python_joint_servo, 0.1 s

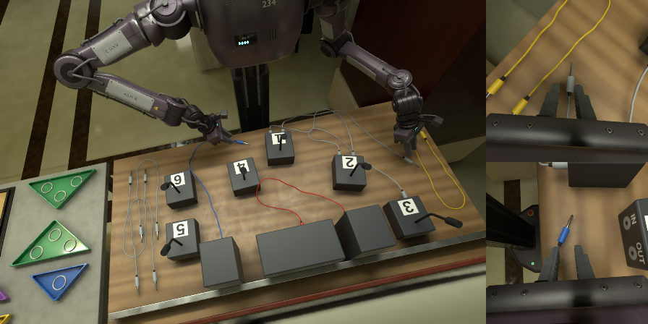R joints 61 77 -123 131 -21 -16 27, 197 -146 60, 0 50 -87, 100 0 0, 22. L joints -19 16 32 103 -33 -59 47, 411 502 60, 41 28 -87, 57 -82 0, 23. Torso joints 826. Base. Camera 803 -125 976, -47 1 -88, 19 98 -9
right.servo_j([1.059, 1.342, -2.152, 2.292, -0.363, -0.277, 0.477])
right.gripper.move(0.022)
left.servo_j([-0.326, 0.287, 0.551, 1.793, -0.580, -1.028, 0.829])
left.gripper.move(0.023)
torso.move(0.826)
base.move(0.000, 0.000, 0.000)

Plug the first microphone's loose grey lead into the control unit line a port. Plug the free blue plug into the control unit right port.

left.servo_j([-0.326, 0.286, 0.551, 1.794, -0.579, -1.029, 0.829])
